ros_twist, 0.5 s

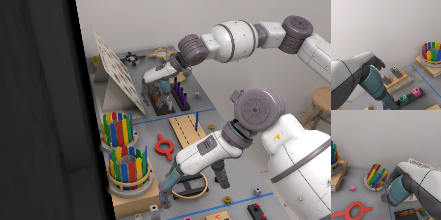R 817 -609 180, 10 2 -100, 89 -45 8, 7, tips 21 38 153, 24 78 155, 9 55 93. L 858 -54 331, 0 0 -100, -100 0 0, 119, tips 22 14 152, 30 -130 154, 6 -130 154. Base. Camera 1068 452 975, -21 -77 -61, -96 27 -1

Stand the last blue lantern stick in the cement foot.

right_twist: {linear: {x: -0.226, y: 0.020, z: -0.031}, angular: {x: 0.14, y: -0.02, z: 0.34}}
right_gripper: {position: 0.007}
right_thumb: {thumb_x: 0.000, thumb_y: 0.000, thumb_z: 0.000}
right_index: {index_x: 0.000, index_y: 0.000, index_z: 0.000}
right_middle: {middle_x: 0.000, middle_y: 0.000, middle_z: 0.000}
left_twist: {linear: {x: 0.000, y: 0.000, z: 0.000}, angular: {x: 0.00, y: 0.00, z: 0.00}}
left_gripper: {position: 0.119}
left_thumb: {thumb_x: 0.000, thumb_y: 0.000, thumb_z: 0.000}
left_index: {index_x: 0.000, index_y: 0.000, index_z: 0.000}
left_middle: {middle_x: 0.000, middle_y: 0.000, middle_z: 0.000}
cmd_vel: {linear: {x: 0.000, y: 0.000}, angular: {z: 0.000}}
